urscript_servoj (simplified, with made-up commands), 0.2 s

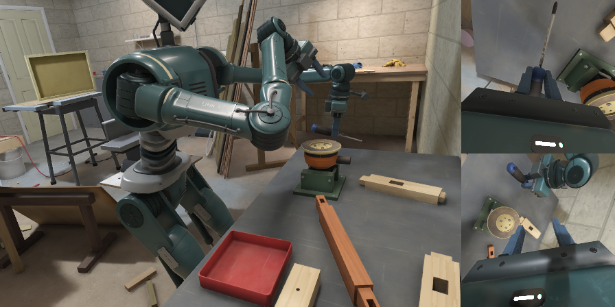R joints 73 2 -53 111 -133 101 135, 436 102 1089, 53 45 -72, 57 45 69, 56. L joints 73 45 -72 87 81 -100 -141, 497 264 888, -10 1 -99, -2 -100 -1, 24. Torso joints 358. Base. Camera 464 -837 1227, -30 89 -34, 95 28 -10
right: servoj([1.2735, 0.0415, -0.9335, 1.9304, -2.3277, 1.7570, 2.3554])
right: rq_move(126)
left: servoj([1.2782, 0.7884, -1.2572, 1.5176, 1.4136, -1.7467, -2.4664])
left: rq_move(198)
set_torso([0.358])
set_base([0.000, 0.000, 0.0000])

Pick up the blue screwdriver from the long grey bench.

left: servoj([1.3347, 0.7003, -1.2515, 1.4077, 1.5186, -1.8492, -2.3351])
left: rq_move(254)
